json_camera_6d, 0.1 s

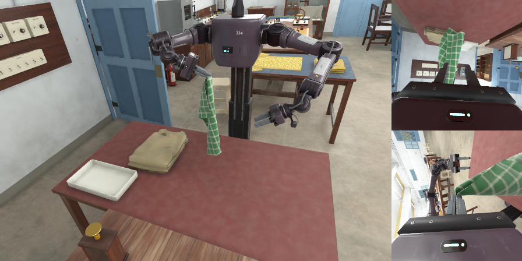R 58 -258 1087, 90 41 11, -40 72 56, 2. L 292 -40 1106, -83 35 43, -19 55 -81, 40. Base. Camera 932, -7 -83 -55
{"right": {"position": [0.058, -0.258, 1.087], "rotation": [-0.151, 0.556, -0.817, -0.401, 0.721, 0.565], "gripper": 0.002}, "left": {"position": [0.292, -0.040, 1.106], "rotation": [0.519, 0.758, 0.396, -0.186, 0.552, -0.813], "gripper": 0.040}, "base": [0.000, 0.000, 0.000]}

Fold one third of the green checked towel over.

{"right": {"position": [0.060, -0.259, 1.090], "rotation": [-0.091, 0.551, -0.830, -0.408, 0.739, 0.536], "gripper": 0.000}, "left": {"position": [0.286, -0.038, 1.112], "rotation": [0.481, 0.773, 0.415, -0.186, 0.552, -0.812], "gripper": 0.040}, "base": [0.000, 0.000, 0.000]}
